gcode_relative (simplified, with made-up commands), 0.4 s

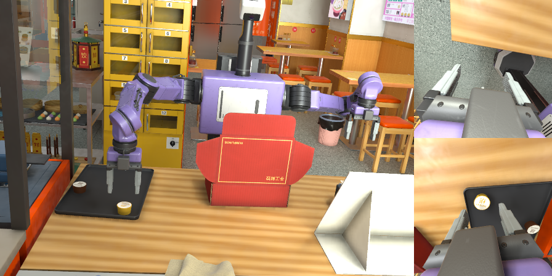R 655 -401 84, 0 -1 -100, 6 -100 0, 68. L 246 460 164, 0 1 -100, 0 -100 -1, 94. Base. Camera 1809 -247 650, -94 7 -32, 4 100 8

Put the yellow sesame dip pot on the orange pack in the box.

T1 G91 G1 X-1.0 Y0.7 Z-43.4
